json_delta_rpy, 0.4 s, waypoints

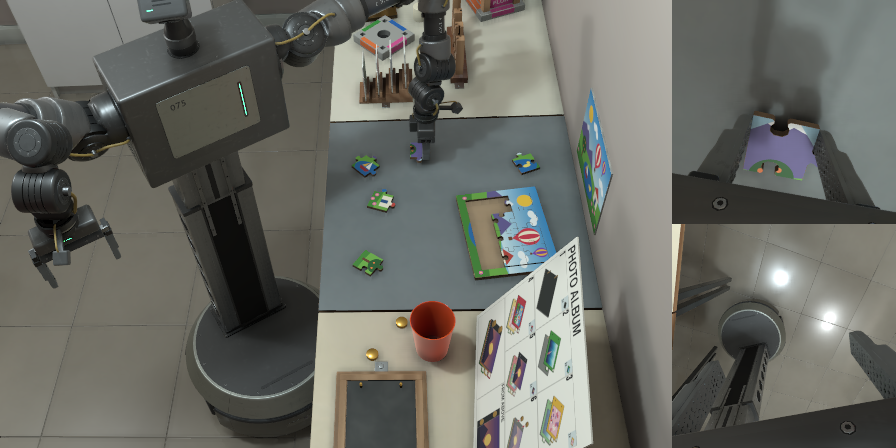R 413 -367 1418, 0 0 -100, 0 -100 0, 110. L 113 573 925, 0 0 -100, 84 -55 0, 55. Base. Camera 1416 -296 2557, -57 25 -78, 49 87 -8

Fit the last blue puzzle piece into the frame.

{"right": {"position": {"x": 0.4, "y": 0.0, "z": -0.1}}, "left": {"position": {"x": 133.4, "y": 34.5, "z": 21.5}, "rotation": {"roll": -0.2, "pitch": 0.0, "yaw": 4.1}, "grip": 0.45}}
